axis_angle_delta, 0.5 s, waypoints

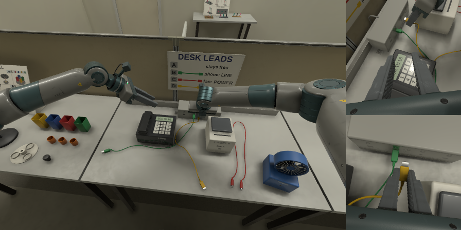R 731 -69 96, 44 0 -90, 1 -100 0, 15. L 651 160 255, 33 -62 -71, -88 -47 0, 33. Base. Camera 133 10 719, 69 8 -72, 11 -99 0

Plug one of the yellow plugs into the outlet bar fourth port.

right position: 1.9 -1.0 0.2; rotation: -0.02 1.00 -0.03 13.0; gripper: 0.9
left position: 0.0 0.0 0.0
base: 0.0 0.0 0.0
